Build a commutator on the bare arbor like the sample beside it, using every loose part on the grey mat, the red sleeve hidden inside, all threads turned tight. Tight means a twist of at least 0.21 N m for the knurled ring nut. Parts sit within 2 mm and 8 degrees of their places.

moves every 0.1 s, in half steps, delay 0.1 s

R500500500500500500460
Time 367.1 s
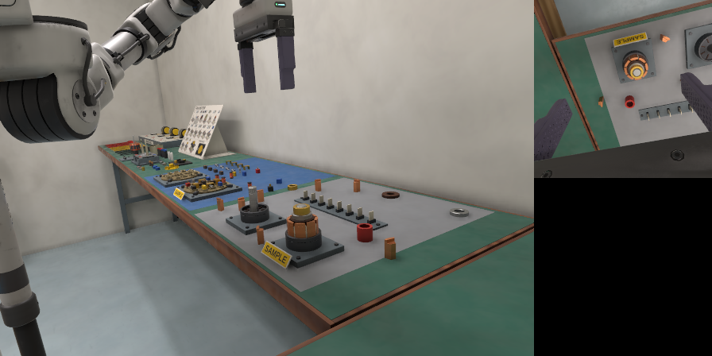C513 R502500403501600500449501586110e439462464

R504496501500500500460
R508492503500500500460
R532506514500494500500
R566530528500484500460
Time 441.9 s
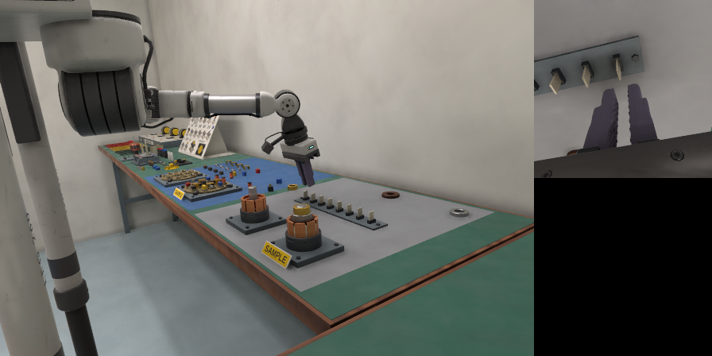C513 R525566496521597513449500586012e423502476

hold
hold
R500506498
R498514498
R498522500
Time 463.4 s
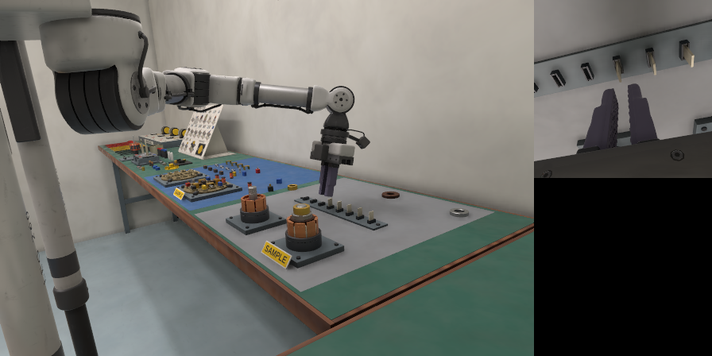C513 R532567469480597488550500414012e456494477

R500514500
R500522500
R500524500500500500488
R500516500
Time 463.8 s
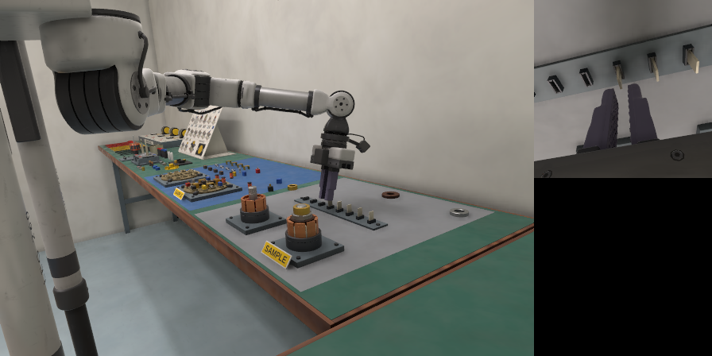C513 R532570469480597488550500414012e456495477

hold
hold
R500500500
hold
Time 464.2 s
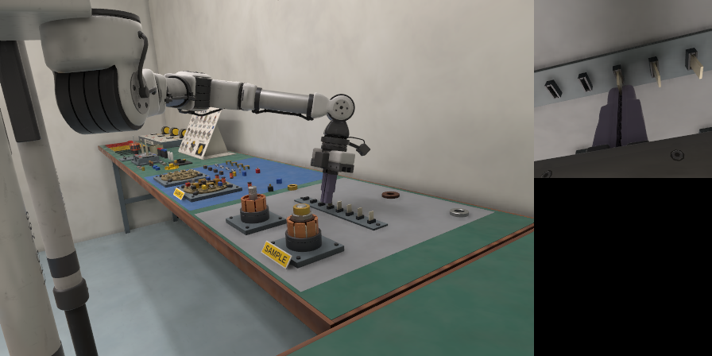C513 R532572469480597488550500414001e456496477

R500498500
R500486500
R498472500
R484452497500502498500
R469436494501506496500e455470504
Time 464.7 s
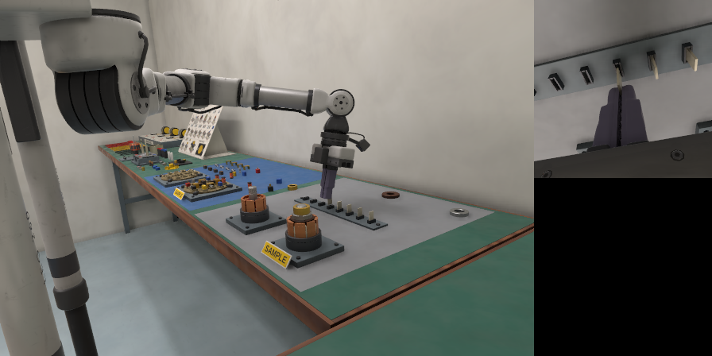C513 R531566469480597488550500413001e454493477

R439428487503512492500
R414430480506518491500
R397440475506524487500
R391450474504526487500
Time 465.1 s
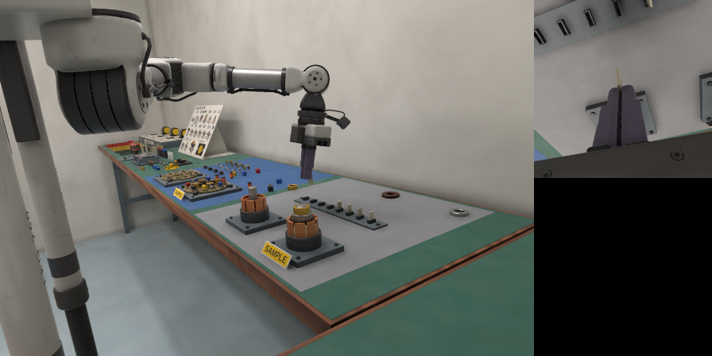C513 R518553466485599493541500409001e440487477

R387460473504528487500
R385468473503528484500e354496455
R381482472503524486500e350512442
R385498473502520488500e358524431
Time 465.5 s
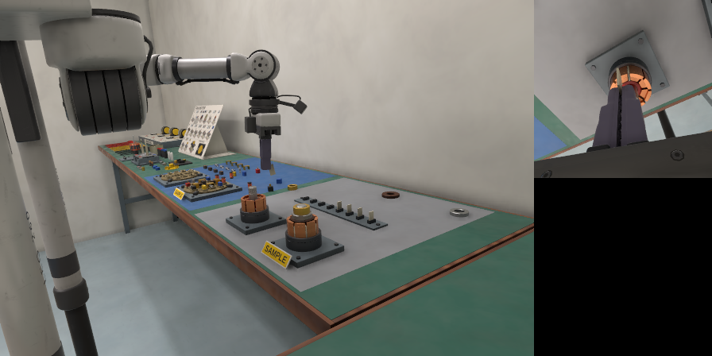C513 R494544461496600499522500402001e410482471

R416518479501514492500
R450532487
R479540494498502500500
R492540499
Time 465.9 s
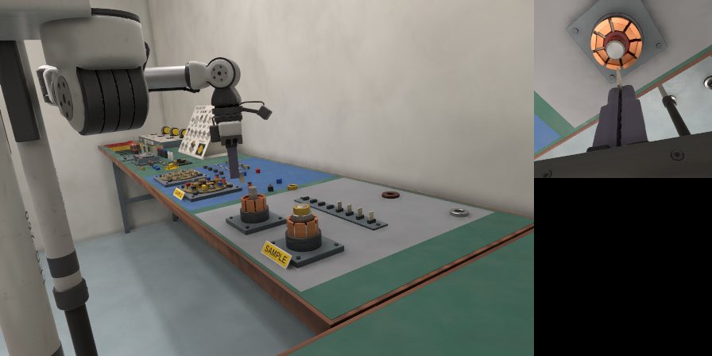C513 R478549457501600501514501401001e388487459

R498534500
R500528498
hold
R500506500
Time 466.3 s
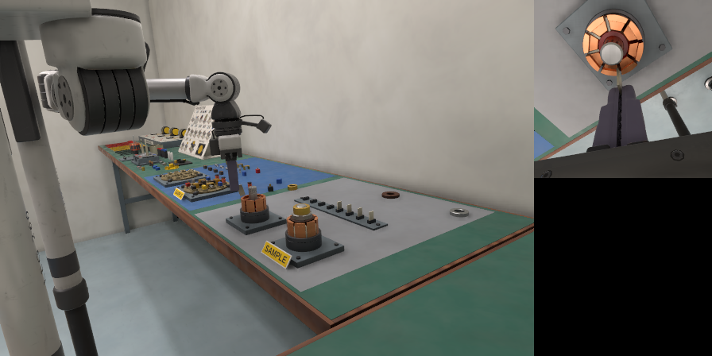C513 R477556457501600500514500401001e387491459

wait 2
R500502500
R500504500
R500506500
R500508500
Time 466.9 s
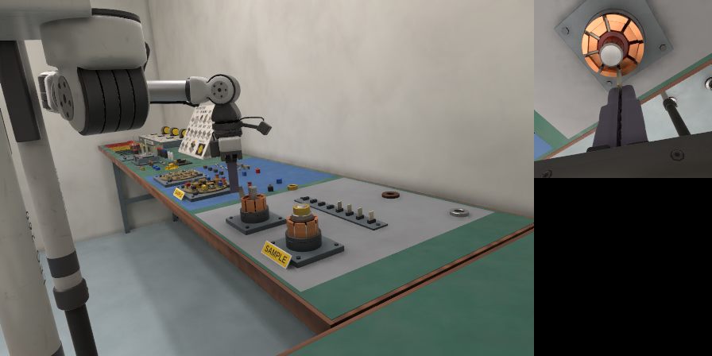C513 R477556457501600500514500401001e387491459

R500512500
R500516500
R500518500
R500518500
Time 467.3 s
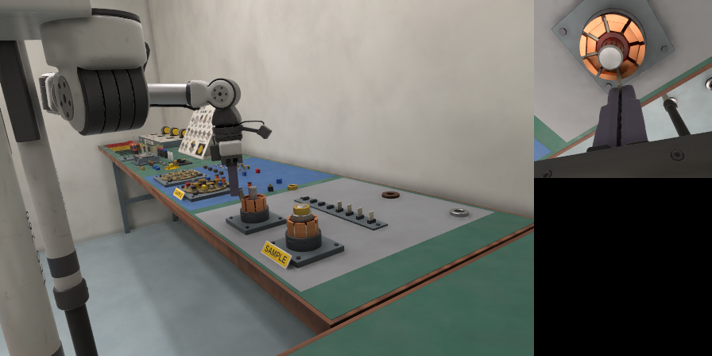C513 R477559457501600500514500401001e387492459

R500520500
R502518500
R502514500
R500510500
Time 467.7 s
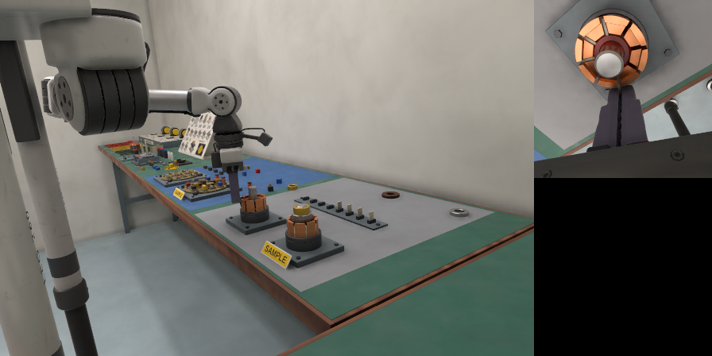C513 R478563457501600500514500401001e388494460

R500506500
R500504500
hold
hold
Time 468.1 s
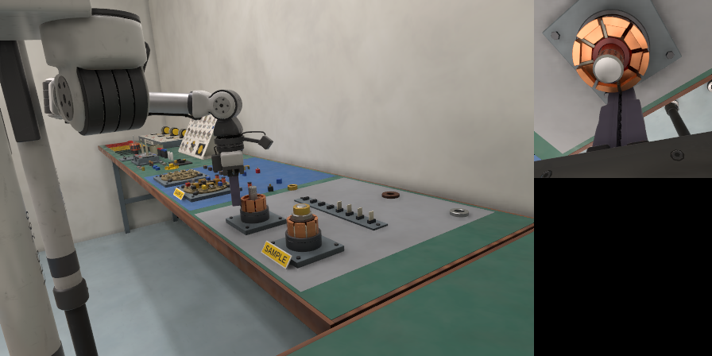C513 R478564457501600500514500401001e388495460

hold
R500500500500500500511
hold
hold
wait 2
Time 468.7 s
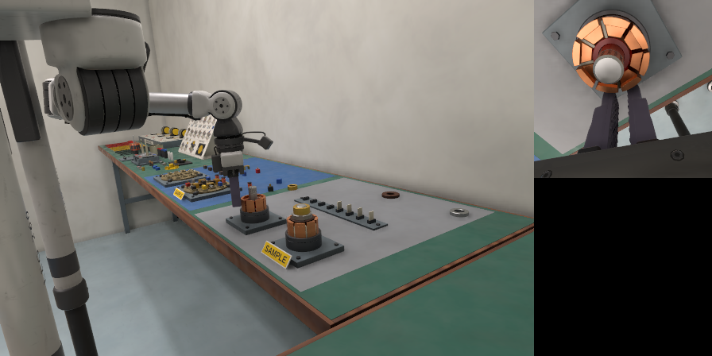C513 R478564457501600500514500401012e388495460

hold
R500492500
R500476500
R500460500
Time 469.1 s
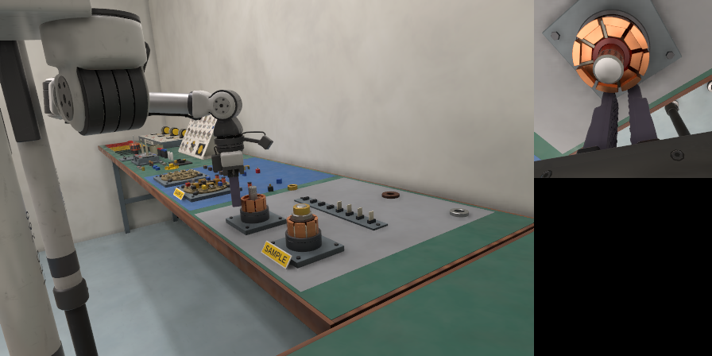C513 R478564457501600500514500401012e388495460

R500448500
R512448502500500502500
R536456505499498504500
R566470508499492506500
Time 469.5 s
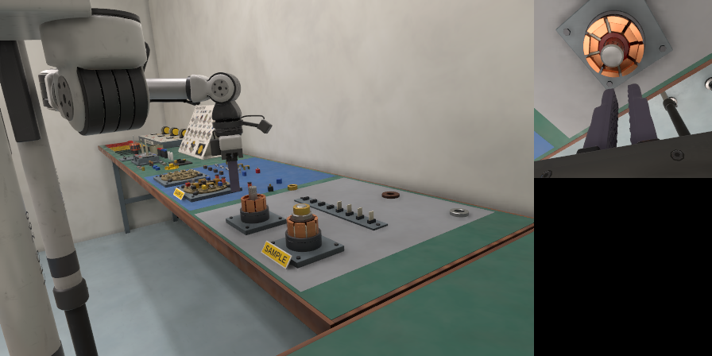C513 R479554457501600500514500401012e388489460

R594486509499484508500
R610502510498480512500e635496563
R612512510496478513500
R612518510495476515500
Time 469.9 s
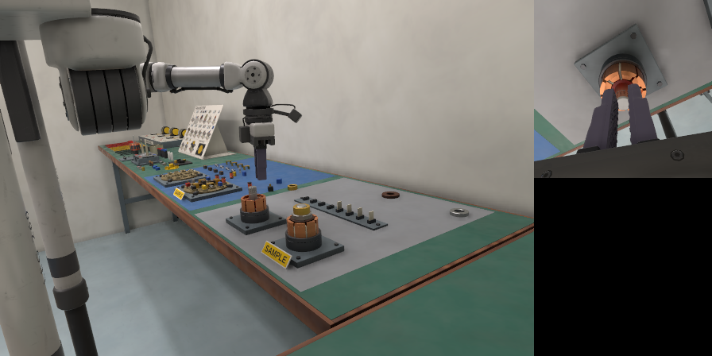C513 R500551459493600498526500403012e419486474

R610524510495474515500
R608532508496474513500
R604538509496478511500
R592544509496482509500
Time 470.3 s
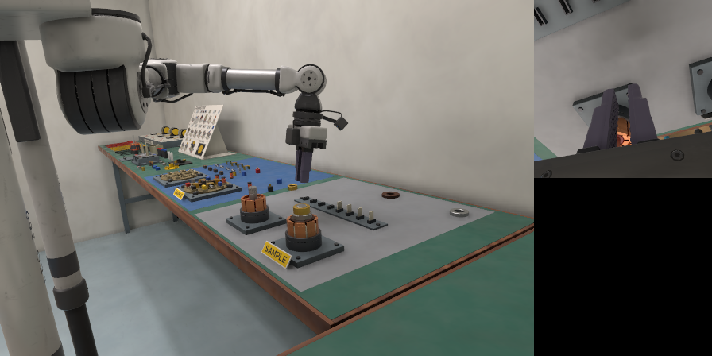C513 R520555461484598492541499409012e441488477

R572546507497486506500
R546542504498492502500
R522532504
R506518501
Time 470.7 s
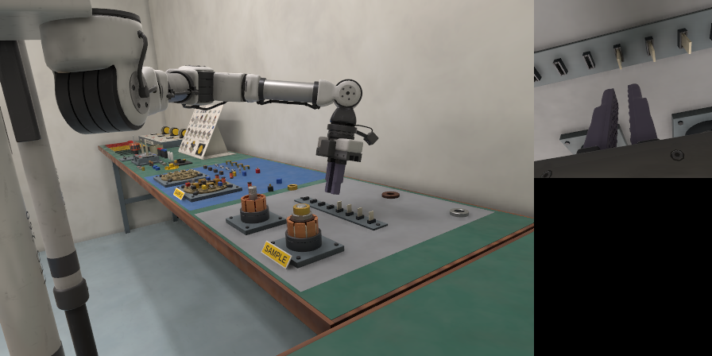C513 R536564462479597487551500414012e459494476

hold
hold
hold
R500506502
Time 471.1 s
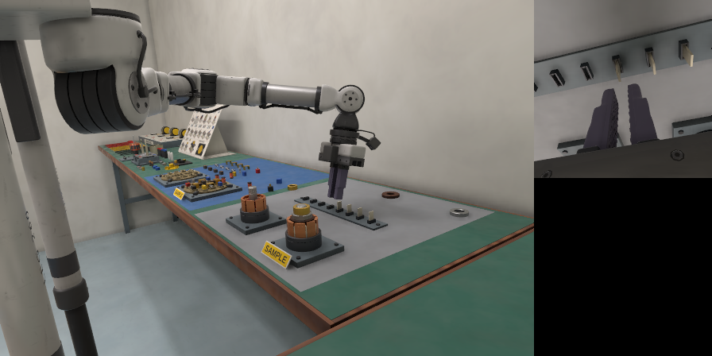C513 R537567462480597487551499414012e460495476

R500514502
R500522500
R502524500500500500488
R502516500
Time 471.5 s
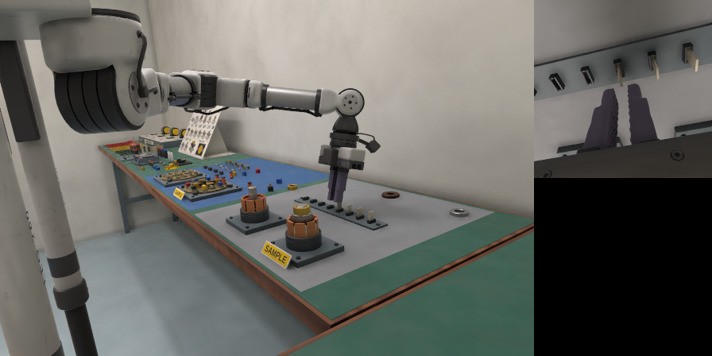C513 R537569462480597487551499414012e460496476

R500506500
hold
hold
hold
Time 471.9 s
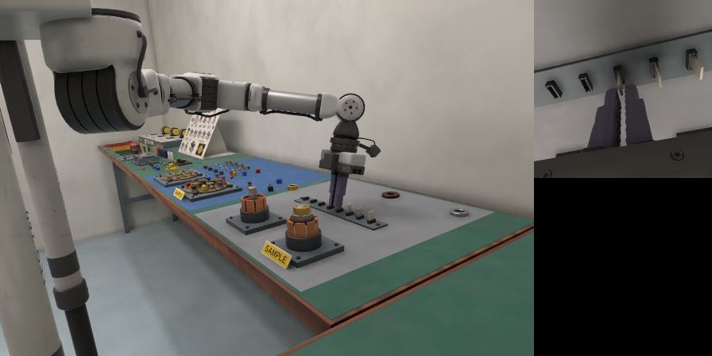C513 R537572462480597487551499414002e461497476

R500498500
R500486500
R498470500500502500500
R484450501500508498500
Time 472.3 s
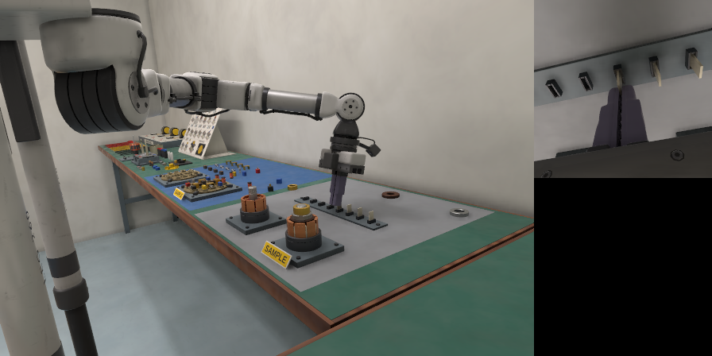C513 R537570462480597487551499414001e460497476

R463434501503520496500
R430428505503540492500e419458508
R405430507504558489500e391460504
R395440507503570486500e374468497
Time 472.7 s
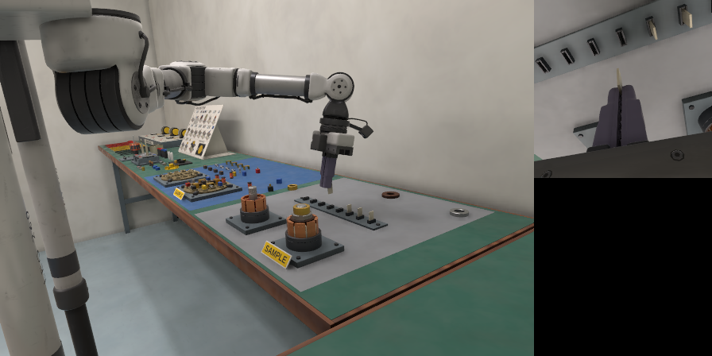C513 R529558463481598492536500407001e451489477

R393452505501574486500e368480488
R391464504499576486500e356496478
R387470504497576485500
R380482502494572487500
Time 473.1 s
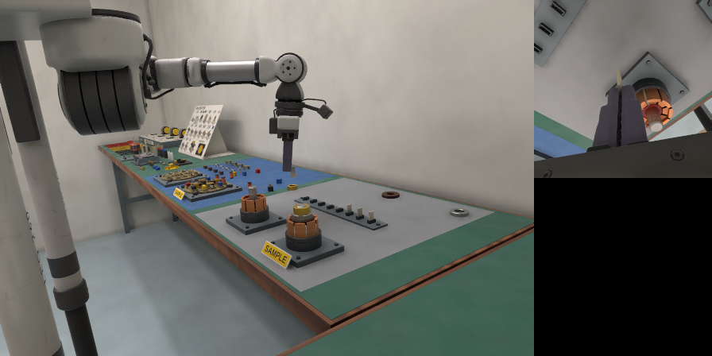C513 R506547464491600502484500401001e422485475

R380496502494562489500
R408516501495544493500
R443534502496524497500
R473542501
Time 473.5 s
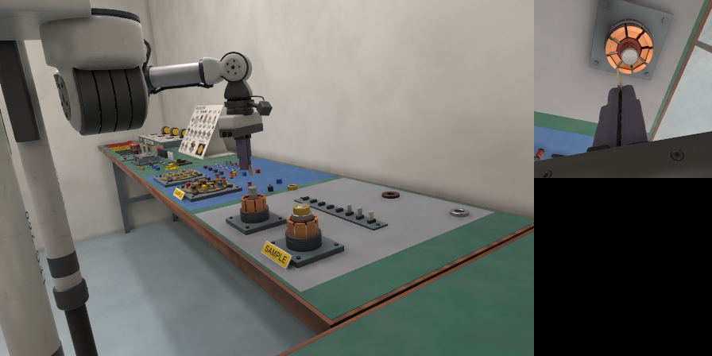C513 R483545465501600501443502418001e393490463

R492540501
R498534500500500500500
R500528500
R500516500
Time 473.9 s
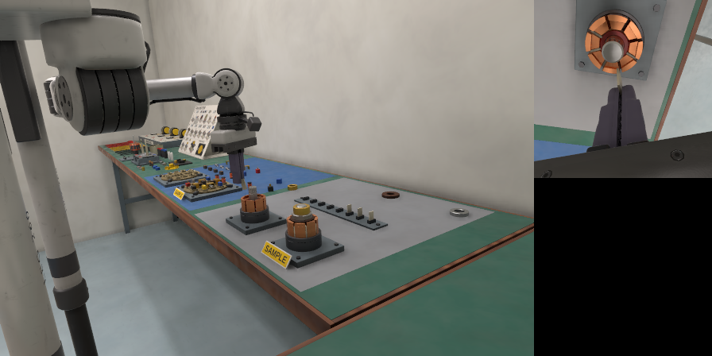C513 R479554465501600500440501420001e389494461

hold
hold
R500502500
R500506500
R500508500
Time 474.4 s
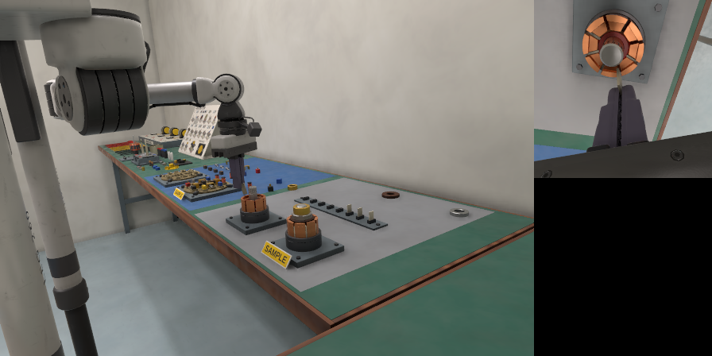C513 R479556465501600500440501420001e389495461

R500508502
R500510502
R500514500
R500518500
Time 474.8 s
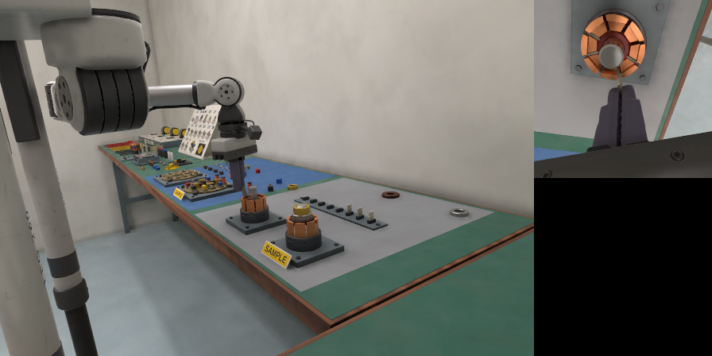C513 R479558465501600500440501420001e389496461

R500520500
R500520500
R500518498e504514501
R500516498e504512501
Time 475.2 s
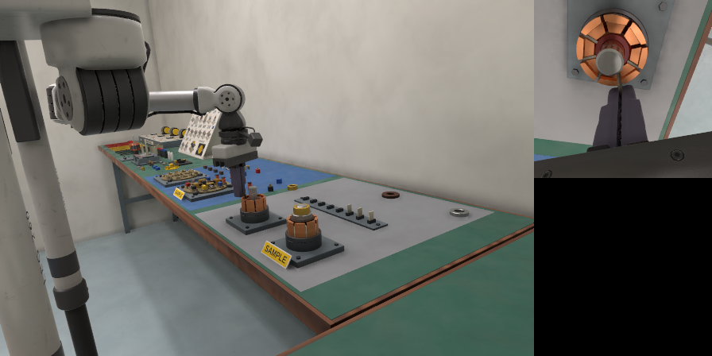C513 R479562465501600500440501420001e389498461

R500510500e502510498
R500506502
hold
R500504500
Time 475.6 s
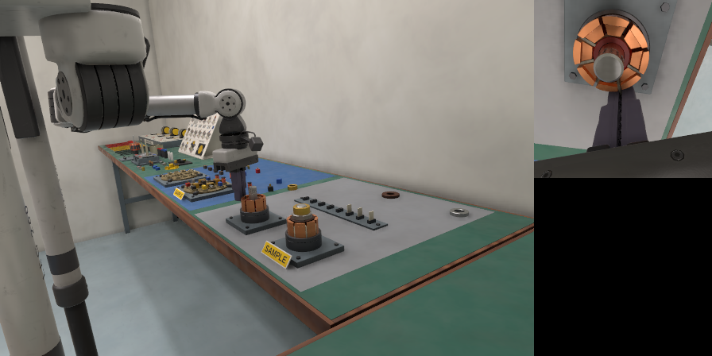C513 R480564465501600500440501420001e389500461

hold
hold
R500500500500500500511
hold
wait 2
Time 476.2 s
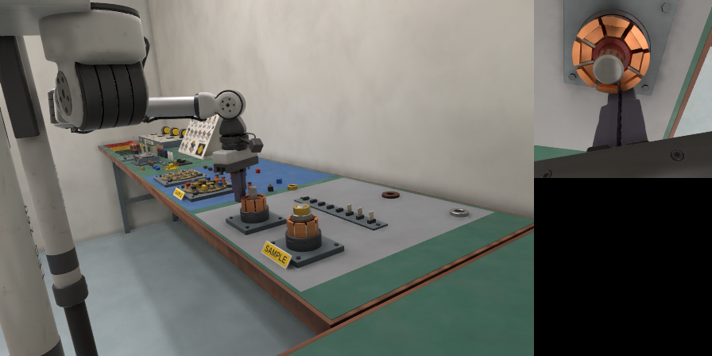C513 R480565465501600500440501420001e389500461

hold
hold
R500496500
R500482500
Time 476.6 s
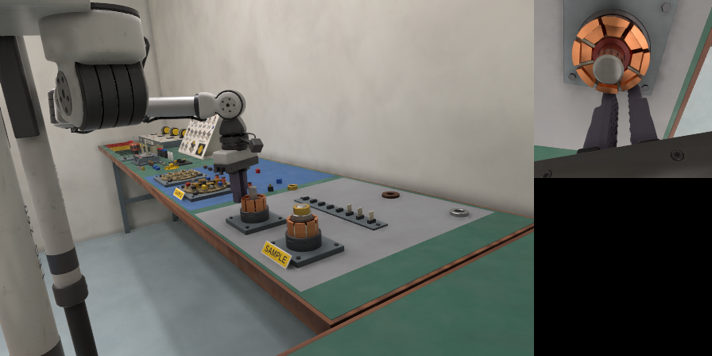C513 R480565465501600500440501420012e389500461

R500468500
R500454500
R504446499
R527450497502492502500
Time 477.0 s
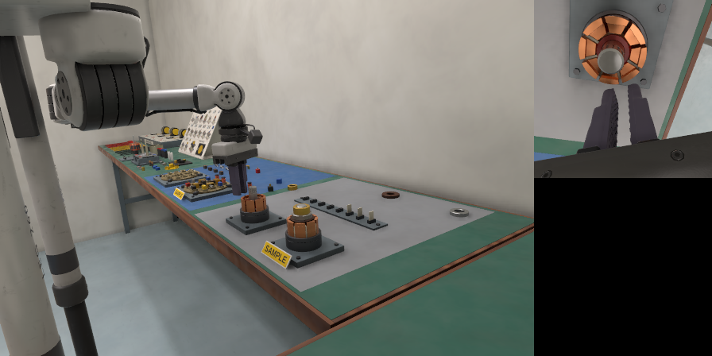C513 R480558465501600500440501420012e389497461

R556462492501482504500
R589478490502464509500
R608494485504446511500
R613506482506436513500
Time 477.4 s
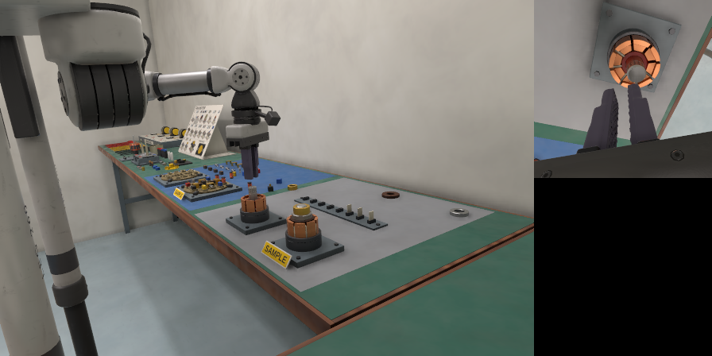C513 R491550463498600501452500412012e402491469

R609514483504430513500e648498537
R607518483502428513500e640506524
R603524482502430513500e632514512
R605532481500432512500
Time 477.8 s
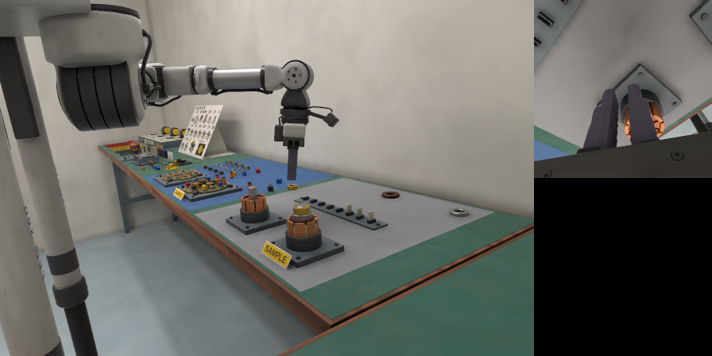C513 R514552459487599499500499400012e434489477

R605542481498436512500
R592546484496450509500
R569548488497466506500
R540540493500482502500
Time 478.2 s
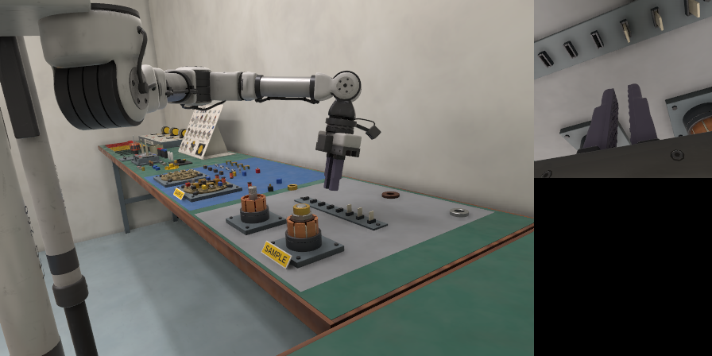C513 R536561455479597490543500410012e459494476

R516528499
R504514501500498498500
hold
hold
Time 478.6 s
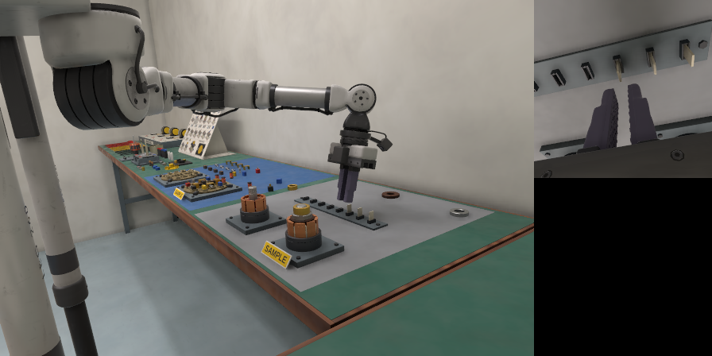C513 R541567454479597488551500414012e465498475

hold
R500504500
R500512500
R500522500
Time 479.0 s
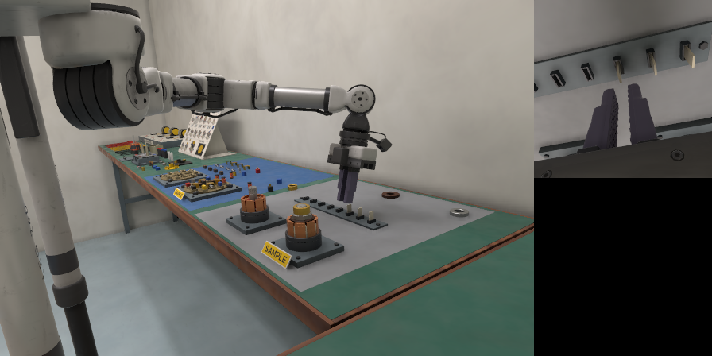C513 R541568454480597488551500414012e465498475

R500524500500500500488
R500516500
hold
hold
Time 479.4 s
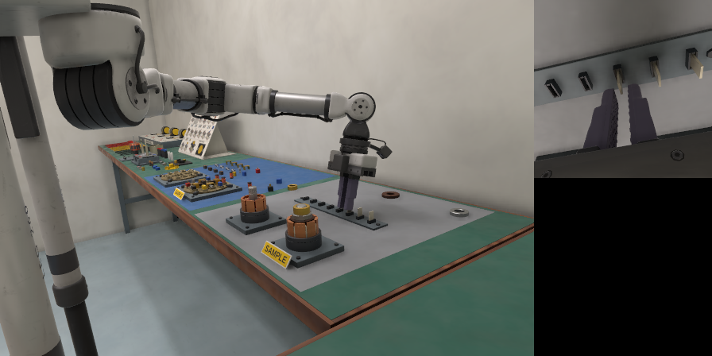C513 R541571454480597488551500414002e465500475

R500500500
hold
R500498500
R500488500
R498472500
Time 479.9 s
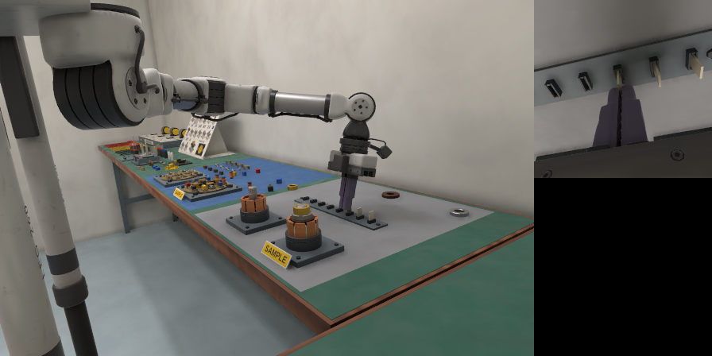C513 R541571454480597488551500414001e465500475

R490450500500498498500
R474434497500496498500
R446428496503490494500
R420430493505484493500
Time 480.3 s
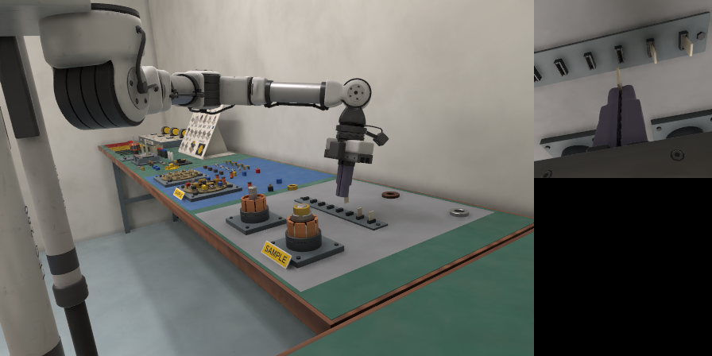C513 R539562454481597488552499415001e461495476

R404438492508480491500e382470509
R396450491508478489500
R390464490508476489500
R386474491508476489500
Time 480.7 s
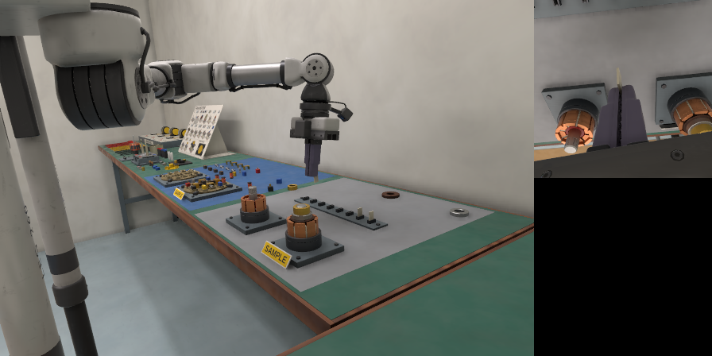C513 R520548453490599491563500422001e438488477

R384484491510478492500
R386496491509478494500
R394514491507482493500e375512449
R410530492505486495500
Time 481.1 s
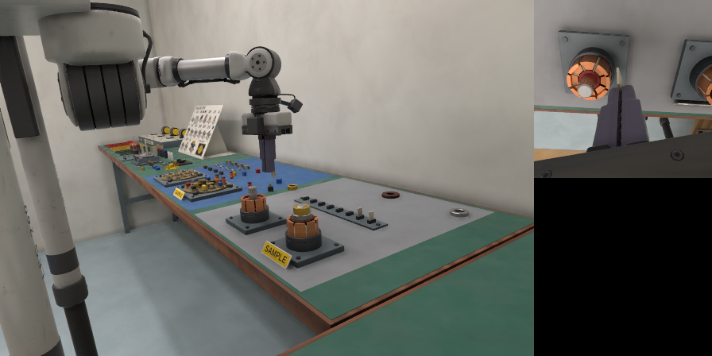C513 R495545451498600498575500434001e409484471

R442538495502492498500
R472538499
R490534500500500500500
R496530499
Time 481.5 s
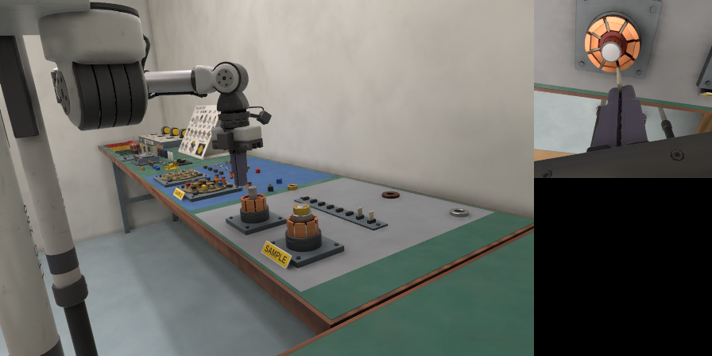C513 R482552450501600500579500439001e393489463

hold
R502506500
R502500500
R500500500
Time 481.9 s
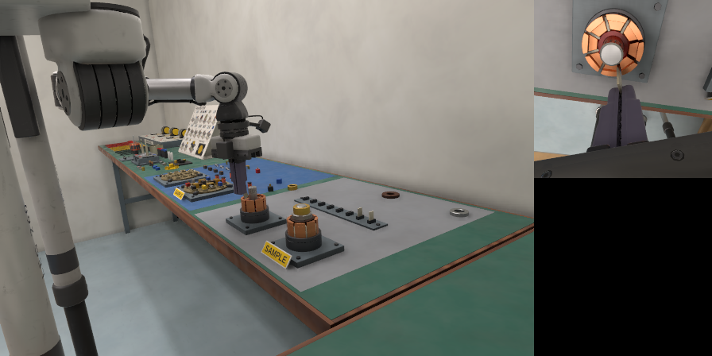C513 R482556450501600500579499439001e392491463

hold
R500502500
R500506500
R500508500
R500508500
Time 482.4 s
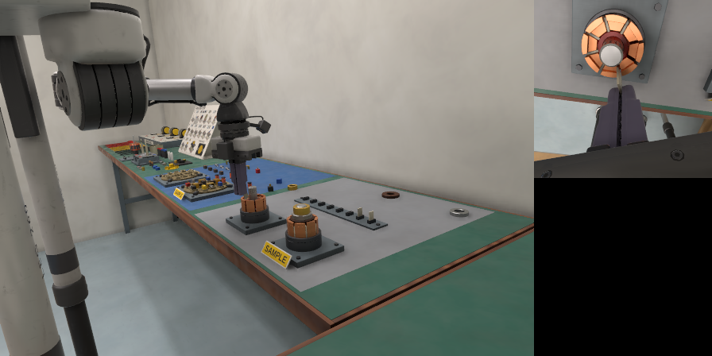C513 R482556450501600500579499439001e392491463

R500510500
R500514500
R500518500
R500520500
